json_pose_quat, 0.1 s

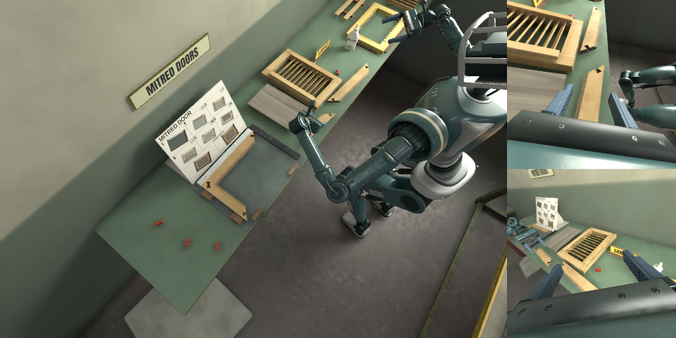R 495 -184 262, 53 76 -38, 83 -54 8, 110. L 402 271 67, 14 -79 -60, -98 -18 0, 65. Base. Camera -43 976 1131, 35 -27 -90, -59 -80 1
{"right": {"position": [0.495, -0.184, 0.262], "rotation": [0.235, -0.721, -0.415, -0.503], "gripper": 0.110}, "left": {"position": [0.402, 0.271, 0.067], "rotation": [0.287, 0.687, -0.574, 0.342], "gripper": 0.065}, "base": [0.000, 0.000, 0.000]}

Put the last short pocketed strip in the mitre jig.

{"right": {"position": [0.495, -0.185, 0.262], "rotation": [0.236, -0.720, -0.416, -0.503]}, "left": {"position": [0.397, 0.278, 0.064], "rotation": [0.292, 0.678, -0.584, 0.338]}}
